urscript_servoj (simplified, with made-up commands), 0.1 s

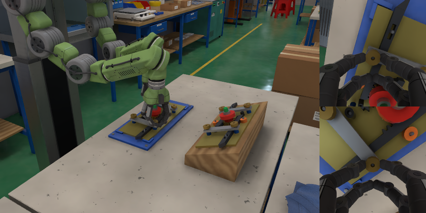R joints -11 23 23 64 125 142 83, 584 -97 56, 0 0 -100, 61 80 0, 18, tips 18 -16 146, 18 17 146, -18 6 143, -18 -5 142. L joints -20 -6 48 72 62 -151 -80, 476 57 57, 0 0 -100, 95 31 0, 19, tips 18 17 148, 18 -18 147, -18 -7 143, -18 7 143. Torso joints 699. Base. Camera 1057 -898 598, -44 77 -45, 87 50 0
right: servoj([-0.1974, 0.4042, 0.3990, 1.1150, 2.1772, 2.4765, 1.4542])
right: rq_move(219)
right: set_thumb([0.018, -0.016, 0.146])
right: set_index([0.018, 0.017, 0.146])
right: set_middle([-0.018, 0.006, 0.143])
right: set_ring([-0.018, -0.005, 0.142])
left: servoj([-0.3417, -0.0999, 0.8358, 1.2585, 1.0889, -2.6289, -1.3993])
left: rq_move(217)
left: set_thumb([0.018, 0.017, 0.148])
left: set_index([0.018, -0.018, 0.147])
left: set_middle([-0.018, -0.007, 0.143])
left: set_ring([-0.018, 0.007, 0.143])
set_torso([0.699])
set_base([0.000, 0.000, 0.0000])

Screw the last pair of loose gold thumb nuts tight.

right: servoj([-0.1937, 0.3836, 0.3764, 1.1776, 2.1404, 2.5141, 1.9425])
right: rq_move(250)
right: set_thumb([0.018, 0.000, 0.139])
right: set_index([0.017, -0.005, 0.136])
right: set_middle([-0.018, -0.005, 0.137])
right: set_ring([-0.018, 0.006, 0.136])
left: servoj([-0.3512, -0.1431, 0.8716, 1.2613, 1.0899, -2.6360, -1.9006])
left: rq_move(247)
left: set_thumb([0.018, 0.007, 0.143])
left: set_index([0.018, -0.004, 0.142])
left: set_middle([-0.018, -0.005, 0.143])
left: set_ring([-0.018, 0.006, 0.143])
set_torso([0.700])
set_base([0.000, 0.000, 0.0002])
